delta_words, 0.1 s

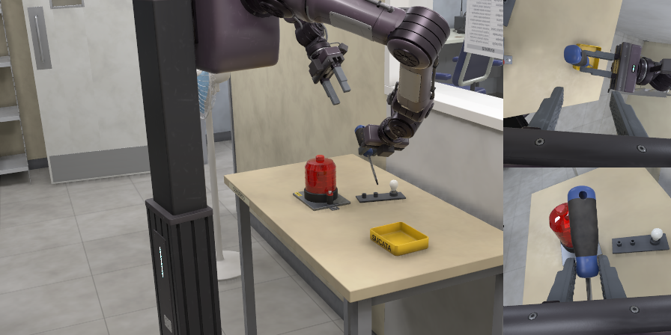R 283 497 1636, -29 57 77, 96 20 22, 26. L 223 362 1734, 33 76 -56, 36 -65 -67, 55. Base. Camera 1476, -2 31 95, 100 5 0

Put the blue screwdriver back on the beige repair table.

R right 7 down 25 near 6 tipnear 10 cw 11 tipleft 2 close 26 L left 12 down 6 away 11 tipaway 4 tipright 2 B500500500
